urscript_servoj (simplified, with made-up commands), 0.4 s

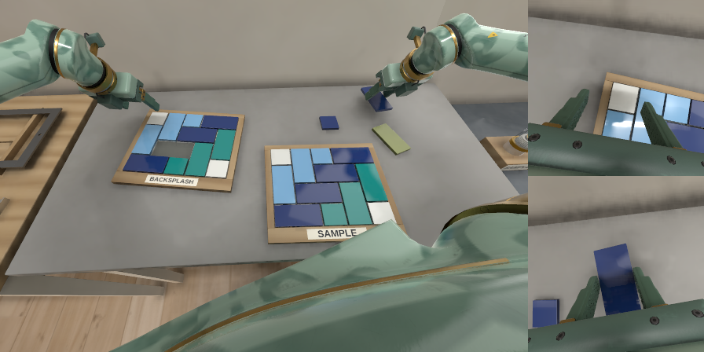R joints 106 88 -109 100 -122 62 13, 491 -539 58, 45 -8 -89, -20 -98 -1, 49. L joints 100 21 -102 64 -110 64 1, 690 112 76, 40 -20 -90, -46 -89 -1, 76. Torso joints 293. Base. Head -23 59. Camera 146 -27 452, 47 -20 -86, -39 -92 0
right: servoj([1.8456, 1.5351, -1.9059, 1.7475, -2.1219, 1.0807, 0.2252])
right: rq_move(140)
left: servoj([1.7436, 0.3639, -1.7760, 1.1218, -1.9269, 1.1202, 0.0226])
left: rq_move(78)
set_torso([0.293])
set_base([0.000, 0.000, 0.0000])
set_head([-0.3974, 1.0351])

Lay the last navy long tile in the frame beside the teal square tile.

right: servoj([1.8326, 1.4147, -1.8789, 1.9544, -2.1945, 1.1215, 0.2923])
right: rq_move(150)
left: servoj([1.8738, 0.6259, -1.7664, 1.3131, -1.8643, 1.2340, -0.1212])
left: rq_move(0)
set_base([0.000, 0.000, 0.0003])
